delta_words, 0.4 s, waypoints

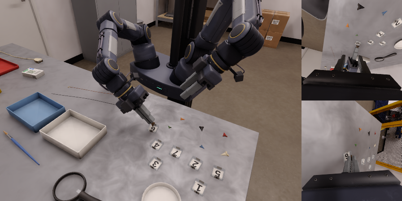R 5 460 491, 66 71 -25, 67 -70 -25, 2. L 116 347 510, -62 78 7, -10 1 -100, 40. Camera 501, 1 61 79, 100 -2 0

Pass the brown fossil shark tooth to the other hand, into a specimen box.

R right 10 down 19 near 4 tipaway 1 close 2 L near 1 tipaway 0
